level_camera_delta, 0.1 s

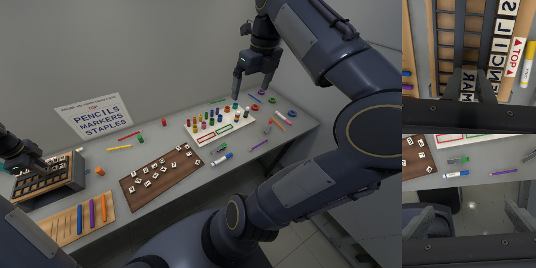R 157 271 413, 0 100 0, 89 0 46, 110. L -603 528 271, 0 100 0, -47 0 89, 23. Base. Camera 647, 0 76 65, 100 0 0

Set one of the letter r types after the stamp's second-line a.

R500500500500500500500 L500513500500500500477 B500500500
